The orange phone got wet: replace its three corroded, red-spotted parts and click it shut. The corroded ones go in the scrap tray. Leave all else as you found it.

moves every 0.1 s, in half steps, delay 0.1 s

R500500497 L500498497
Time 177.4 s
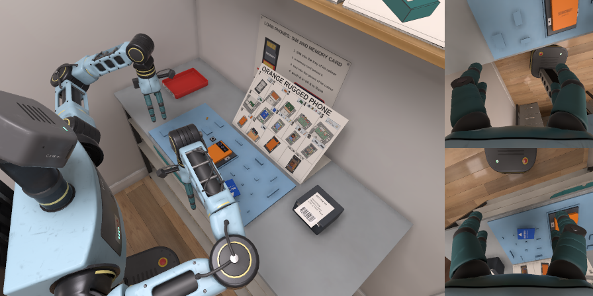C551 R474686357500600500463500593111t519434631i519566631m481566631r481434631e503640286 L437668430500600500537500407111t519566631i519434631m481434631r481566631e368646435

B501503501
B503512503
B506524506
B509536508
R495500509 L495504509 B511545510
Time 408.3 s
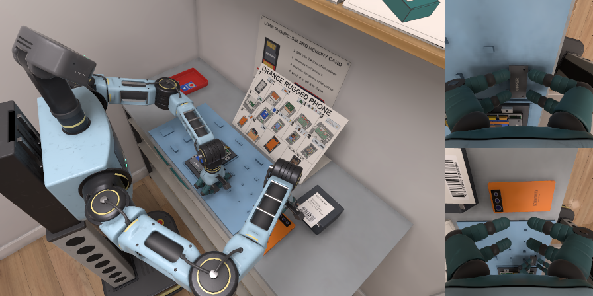C551 R537702342500600500421500438022t519481609i519519609m481519609r481480609e493646280 L489725379500600500421500438022t519520609i519481609m481481609r481519609e446664442

L497474503t500495500i500505500m500505500r500495500
L498452506500498500500t500495497i500507496m500507496r500493496
L497436519502494501500t500496500i500504500m500504500r500496500
L497438537502490501500t500495496i500508495m500508495r500492495
L499454568503486503500t500501501i500499501m500499501r500501501
L499472595503482503500t500496498i500506497m500506497r500494497
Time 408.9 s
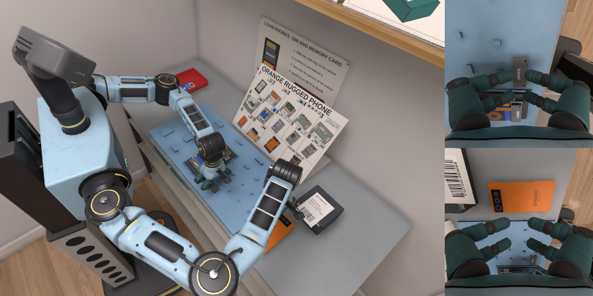C551 R537702342500600500421500438022t519481609i519519609m481519609r481480609e493646280 L489716382500600501423500436009t519513607i519488607m481488607r481512607e445660446

L501486620505476504500t500501503i500497503m500497503r500503503e465496573
L500494633505472507500e458502575
L499498640505470507500t500502502
L499498640505470507500
L500500633506472505500
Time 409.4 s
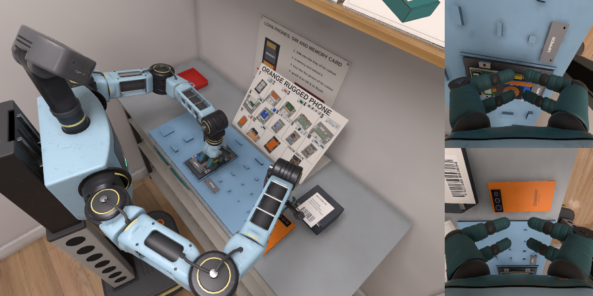C551 R537702342500600500421500438022t519481609i519519609m481519609r481480609e493645280 L490714406496600503435500424011t519514609i519486609m481486609r481514609e437659461

L499500622505474504500
L499512601505480504500
L499522577503484503500
L497532548503490503500
L497532527
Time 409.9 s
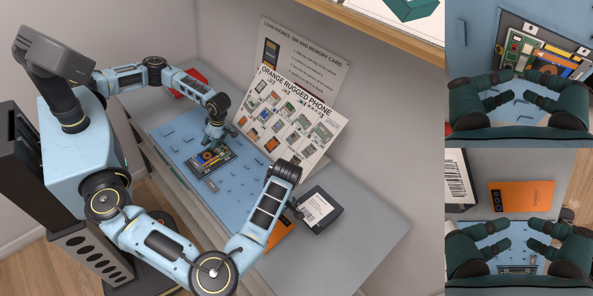C551 R537702342500600500421500438022t519481609i519519609m481519609r481480609e493645280 L490715426493600504447500415012t519515609i519486609m481486609r481514609e432659468

L497524513
hold
L497504503501498498500
hold
hold
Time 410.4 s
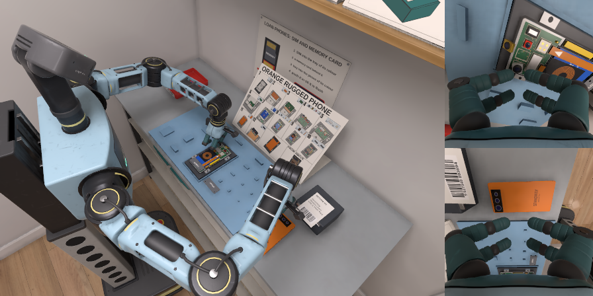C551 R537702342500600500421500438022t519481609i519519609m481519609r481480609e493645280 L491719429492600505449500414012t519515609i519486609m481486609r481514609e431660469

L497500500500500500500
hold
hold
L497498500
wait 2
L500506503497508495500
L503514505494514489500
hold
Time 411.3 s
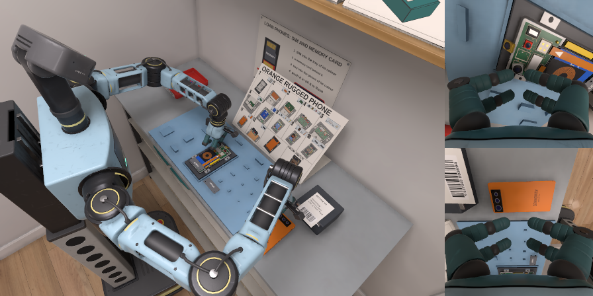C551 R537702342500600500421500438022t519481609i519519609m481519609r481480609e493645280 L491720429494600504447500415012t519515609i519486609m481486609r481514609e430660469

L499508504495508493500
hold
L497500500498502499500
hold
hold
L497500500t500495500i500505500m500505500r500495500
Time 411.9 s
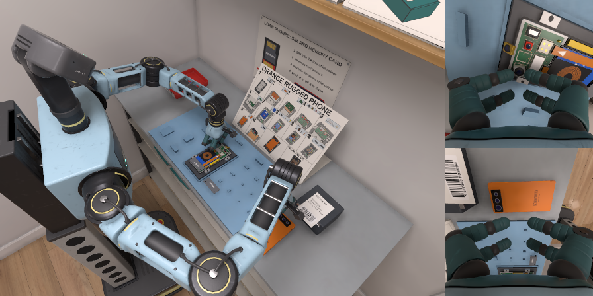C551 R537702342500600500421500438022t519481609i519519609m481519609r481480609e493645280 L491721430497600502444500417012t519515609i519486609m481486609r481514609e429661470

hold
Lt500495500i500505500m500505500r500495500
Lt500495500i500505500m500505500r500495500
Lt500500499i500500499m500505500r500495500
Lt500500499m500505500r500495500
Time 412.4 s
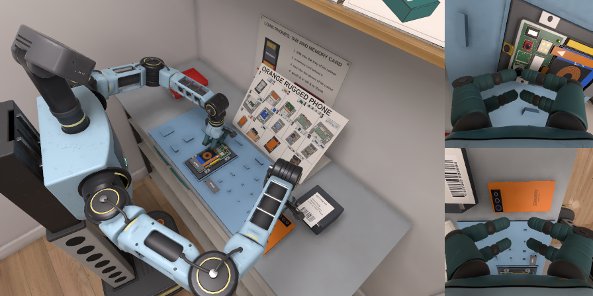C551 R537702342500600500421500438022t519481609i519519609m481519609r481480609e493645280 L491721429498600502444500417005t519510611i519489610m481493609r481508609e428661471

Lt500497497i500504497m500501498r500499498
Lt500495497i500506496m500503496r500497496
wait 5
L499498502
hold
L499496502
L499494502
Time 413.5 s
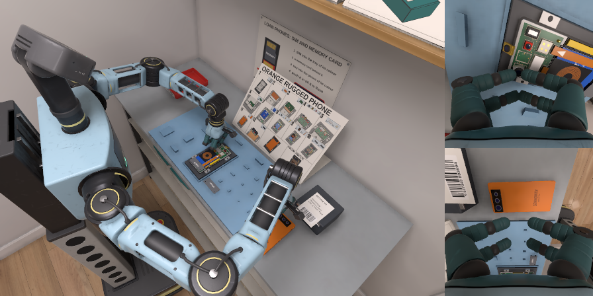C551 R537702342500600500421500438022t519481609i519519609m481519609r481480609e493645280 L491721430497600502444500417005t519510609i519489609m481494608r481506608e429661470

hold
hold
Li500505497
Li500503499m500503498r500497498
hold
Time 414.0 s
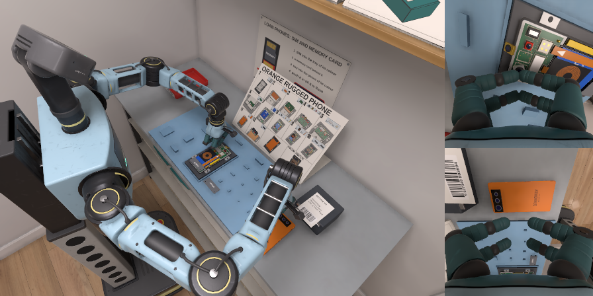C551 R537702342500600500421500438022t519481609i519519609m481519609r481480609e493645280 L491721430497600502444500417000t519507607i519494607m481494608r481506608e429661471

hold
L497498500t500499500i500501500m500502499r500498499
L497496500t500503501i500497501m500498500r500502500
L497494500t500507501i500493501m500493501r500507501
L497492500t500508501i500492501m500491501r500508501
Lm500493501
Li500496501
hold
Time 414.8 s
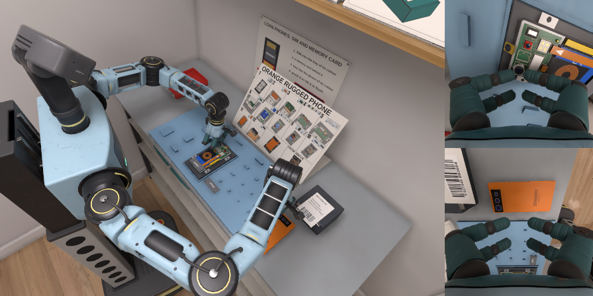C551 R537702342500600500421500438022t519481609i519519609m481519609r481480609e493645280 L491720430497600502444500417012t519515609i519486608m481486609r481514609e429660471

hold
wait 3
L496500499500488500500
L494502498500476500500
L494504495500464500500
L494506495500462500500
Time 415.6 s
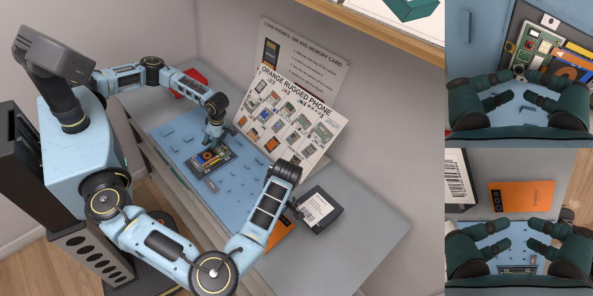C551 R537702342500600500421500438022t519481609i519519609m481519609r481480609e493645280 L491720429497600502450500414014t519515609i519485609m481485609r481515609e429661471

L495510496500470500500
L496510499
L497508500
hold
hold
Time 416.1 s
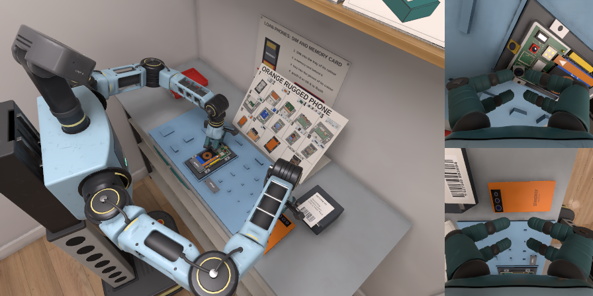C551 R537702342500600500421500438022t519481609i519519609m481519609r481480609e493645280 L491722429497600501464500407014t519515609i519485609m481485609r481515609e428662470

hold
Lt500495500i500505500m500505500r500495500
hold
Lt500495500i500505500m500505500r500495500
Lt500495500i500505500m500505500r500495500
Lt500501500i500499500m500505500r500495500
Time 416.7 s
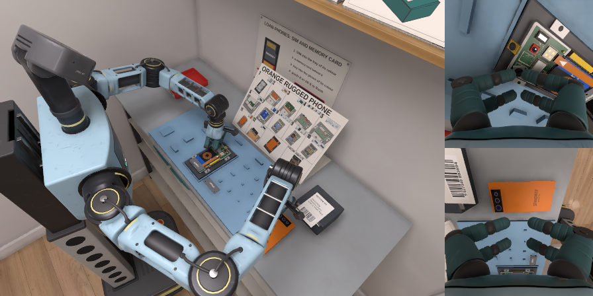C551 R537702342500600500421500438022t519481609i519519609m481519609r481480609e493645280 L491722429497600501464500407006t519511610i519489610m481490609r481509609e428662470

Li500500499m500505500r500495500
Lt500498498i500503498m500501499r500500499
Lt500496498i500505497m500502497r500498497
hold
hold
Lt500496498i500506497m500502498
Lr500497499
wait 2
L497498500
L497494500
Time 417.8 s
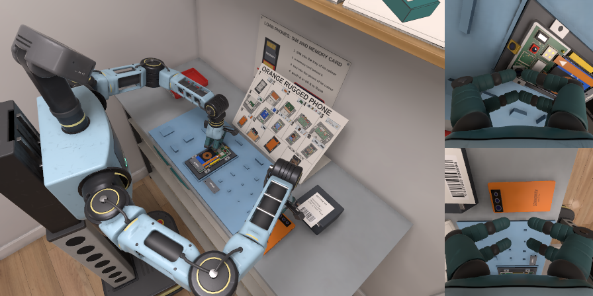C551 R537702342500600500421500438022t519481609i519519609m481519609r481480609e493645280 L491722429497600501464500407005t519511609i519489609m481493608r481506608e428662470

hold
L497494500
hold
hold
L499498502
hold
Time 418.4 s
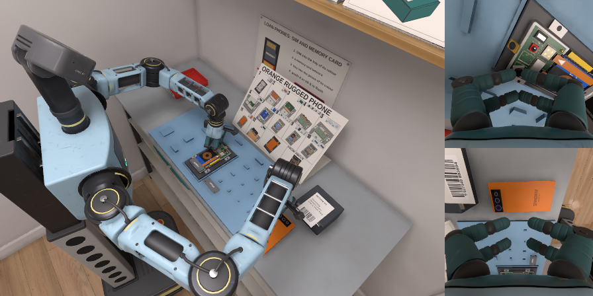C551 R537702342500600500421500438022t519481609i519519609m481519609r481480609e493645280 L491721429497600501464500407005t519510609i519489610m481493608r481506608e428662470

hold
L497498503500514500500
L499498504500530500500
L500500506500542500500
L502500507500546500500
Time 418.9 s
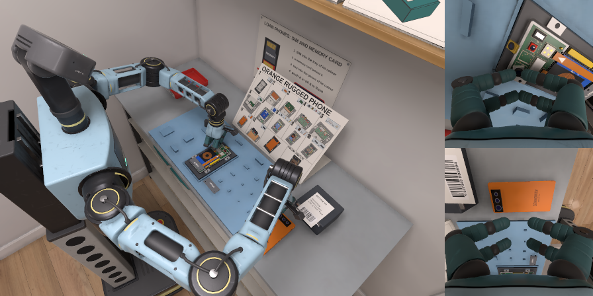C551 R537702342500600500421500438022t519481609i519519609m481519609r481480609e493645280 L491721429497600502453500412005t519510609i519489610m481493608r481506608e429661470

L502500507500548500500
L502500507500548500500
L502500507500550500500
L502498507500546500500
L502498504500534500500
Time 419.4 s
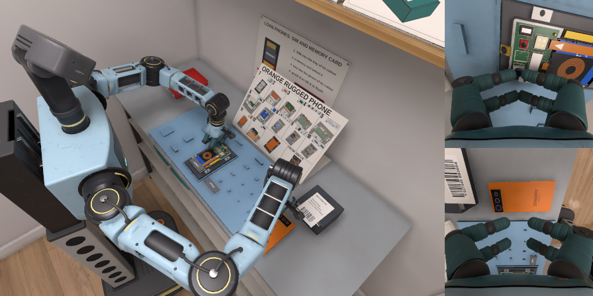C551 R537702342500600500421500438022t519481609i519519609m481519609r481480609e493645280 L492721430497600503429500429005t519510609i519489610m481493608r481506608e429660470

L500498503
hold
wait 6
L497500500
L496500499500498500500
hold
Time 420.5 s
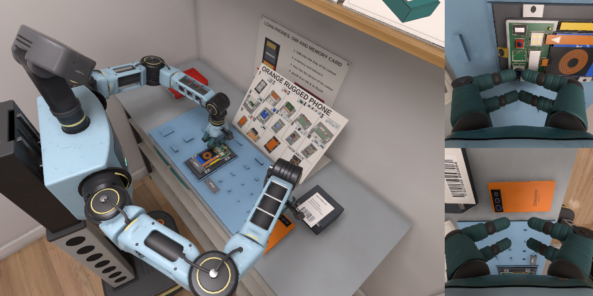C551 R537702342500600500421500438022t519481609i519519609m481519609r481480609e493645280 L492721431497600503422500438005t519510609i519489610m481493608r481506608e429660470

L496502499
hold
L497502500
L497502500
L497502500
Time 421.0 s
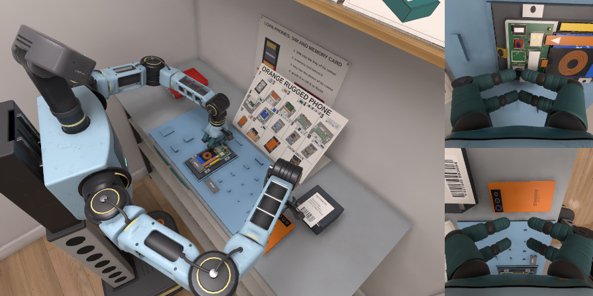C551 R537702342500600500421500438022t519481609i519519609m481519609r481480609e493645280 L492721430497600503422500437005t519510609i519488610m481493608r481506608e429660470

L497504500
hold
hold
hold
hold
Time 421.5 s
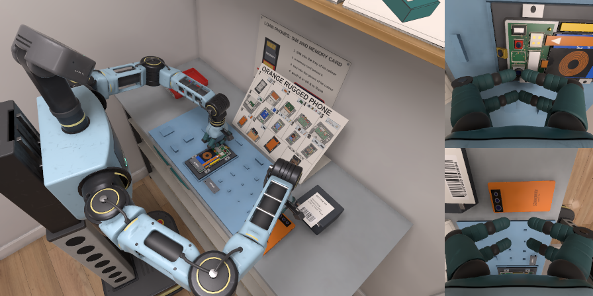C551 R537702342500600500421500438022t519481609i519519609m481519609r481480609e493645280 L492722430498600503422500437005t519510609i519489610m481493608r481506608e429660470

hold
L499500502
L499498502
hold
hold
hold
L497500500
hold
L497502500
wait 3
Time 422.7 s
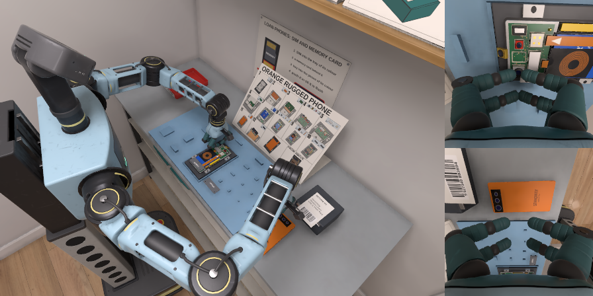C551 R537702342500600500421500438022t519481609i519519609m481519609r481480609e493645280 L492722430497600503422500437005t519510609i519489610m481493608r481506608e429660470

Lt500498499i500503498m500501499r500499499
Lt500499500i500500501m500501500r500501500
Lt500502500i500498500m500498500r500502500
Lt500505500i500495500m500496500r500504500
Lm500495500r500504500
L497502500
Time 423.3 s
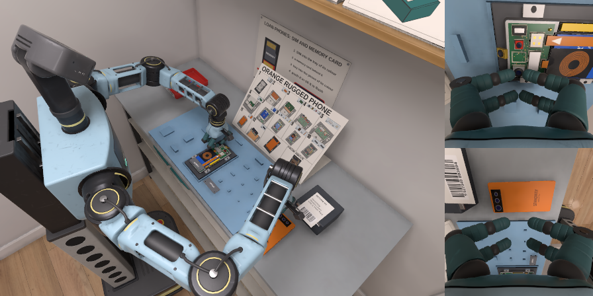C551 R537702342500600500421500438022t519481609i519519609m481519609r481480609e493645280 L492722431497600503422500437012t519514609i519485610m481490608r481509608e429660470

L497500500t500501500i500499500m500497500r500504500
Li500501500m500498500
L497498500
L497496500
L497492500
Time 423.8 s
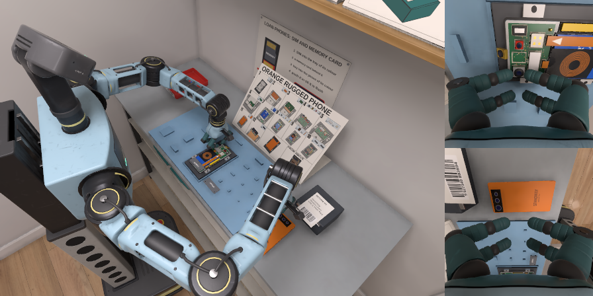C551 R537702342500600500421500438022t519481609i519519609m481519609r481480609e493645280 L492722430497600503422500437013t519515609i519485610m481487608r481513608e429660470

L497488500
Lm500499501r500501501
L499492502
hold
hold
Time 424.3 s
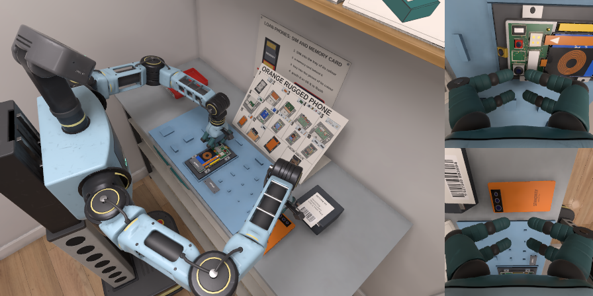C551 R537702342500600500421500438022t519481609i519519609m481519609r481480609e493645280 L492721431497600503422500437013t519515609i519485610m481486609r481514609e429660470

Li500500499r500501500
Lm500499500
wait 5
L497496500t500495500i500505500m500505500r500495500
L496494502498502499500
Lt500495500m500505500r500495500
Lt500495500i500505500m500505500r500495500
